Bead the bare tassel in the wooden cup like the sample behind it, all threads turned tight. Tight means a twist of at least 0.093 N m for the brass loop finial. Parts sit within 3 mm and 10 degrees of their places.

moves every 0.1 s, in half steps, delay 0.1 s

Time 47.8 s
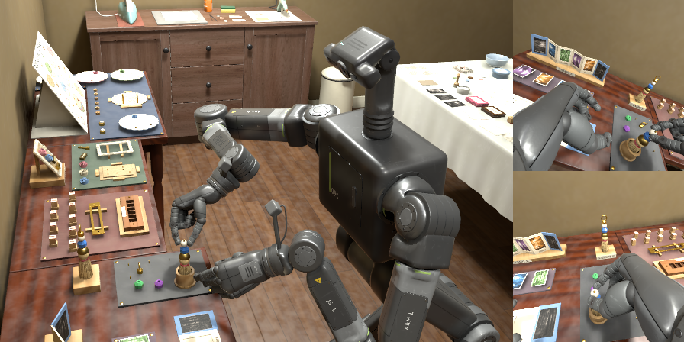C529 R465698517491577437401500515006t516531624i516559626m506544567r490542559l478540553e475670619 L482696489440555558569500572027t515482624i515424625m506456575r490460566l479461559e574730453

R489494534510494500500t500496500i499507500m500500502r500500502l500500502 L480544587505480506500e491508540
R479502522520490497500t499498500m500501503r500500503l500500503 L478538573504484505500e478500517
R463512508529486498500m500501504r500500503 L475530550e471494502
R456522499533484497500m500500502r499500503 L473524531e476496501
R451526495534484498500m500500502l500500502 L483512514e487498503
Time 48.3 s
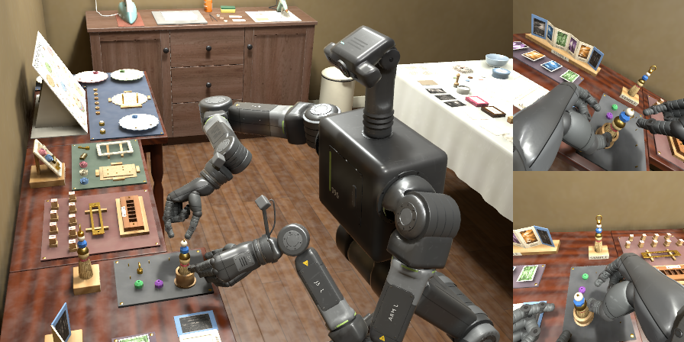C529 R462698524494582443401500510013t515527624i515566626m506545569r490541562l478540555e478666625 L476706508430550551559500581027t515482624i515424625m506456575r490460566l479461559e570732463

R451526495536484500500m500500502r500500502 L494504505500500500500e497500502
R453526496534484501500
R453524496534484501500m500500502r500499501l501500502
R455526497534484501500r500499501
R453526496534484504500
